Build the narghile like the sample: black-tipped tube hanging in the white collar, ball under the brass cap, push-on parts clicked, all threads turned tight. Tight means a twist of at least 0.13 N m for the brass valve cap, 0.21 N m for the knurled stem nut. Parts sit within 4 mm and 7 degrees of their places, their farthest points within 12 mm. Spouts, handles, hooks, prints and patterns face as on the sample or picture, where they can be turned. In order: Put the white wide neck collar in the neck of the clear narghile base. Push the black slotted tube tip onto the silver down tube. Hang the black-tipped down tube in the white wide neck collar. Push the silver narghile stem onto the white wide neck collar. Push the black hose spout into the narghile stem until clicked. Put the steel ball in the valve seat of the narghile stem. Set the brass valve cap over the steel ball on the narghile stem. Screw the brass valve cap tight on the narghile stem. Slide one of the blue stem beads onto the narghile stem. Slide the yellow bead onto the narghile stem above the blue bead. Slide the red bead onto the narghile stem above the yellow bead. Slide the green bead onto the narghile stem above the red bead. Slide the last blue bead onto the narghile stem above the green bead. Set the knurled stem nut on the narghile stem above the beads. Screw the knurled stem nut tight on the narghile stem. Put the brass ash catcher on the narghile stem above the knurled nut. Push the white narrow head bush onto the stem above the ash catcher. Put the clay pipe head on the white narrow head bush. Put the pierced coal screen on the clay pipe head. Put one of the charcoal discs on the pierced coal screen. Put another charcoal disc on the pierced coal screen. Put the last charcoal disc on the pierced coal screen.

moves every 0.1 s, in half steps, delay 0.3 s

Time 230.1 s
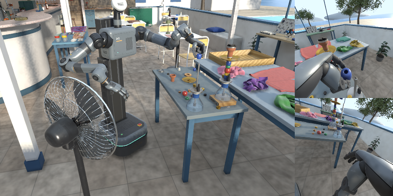C527 R448669586513594532594500465096t517483620i530610621m506611622r482611619e345624629 L588603604500587450400500501016t517477623i525433625m506455563r487458556e548604708

L498508466502500504500
L498514460502500504500
L498520464
L499524478
L500528492500500500500
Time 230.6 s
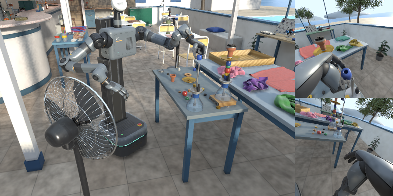C527 R448669586513594532594500465096t517483620i530610621m506611622r482611619e345624629 L588604599498587451400498501016t517477623i525433625m506455563r487458556e547603705

L502540502
L502554504
L502578502
L502596500e493538518
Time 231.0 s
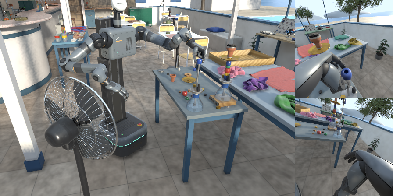C527 R448669586513594532594499465096t517483620i530610621m506611622r482611619e345624629 L587610595497587451400497501016t517477623i525434625m506455563r487458556e545604701

L502604500e491538518
L502604502e487540515
L500602502e484540511
L500596500e484534509
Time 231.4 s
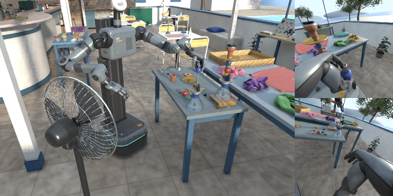C527 R448669586513594532594500465096t517483620i530610621m506611622r482611619e345624629 L588628595497587451400498501016t517477623i525434625m506455563r487458556e544611704

L500582502e488526505
L500562502
L502540502
L500526502t501490498i499509497r500499500
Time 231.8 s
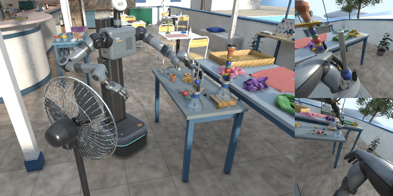C527 R448669586513594532594499465096t517483620i530610621m506611622r482611619e345624629 L588649595497587452400497501016t517477623i525434625m506455563r487458556e541620707

L500514500t501496499i500503499
Lt500501500i500499500r500501500
Lt500501500i500498500r500501500
Lt500502500i500498500
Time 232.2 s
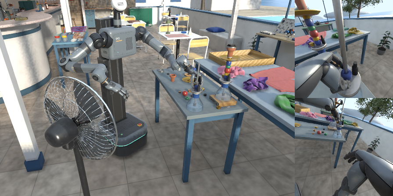C527 R448669586513594532594499465096t517483620i530610621m506611622r482611619e345623629 L588657595498587451400498501017t517478623i525434625m506455563r486458556e539623707

L500500500t500502500i500498500
L500500498t500506500i501493500m500500502r500500502
Lt500508500i501492500m500501506r500501505
Lt500508500m500500506r500501505
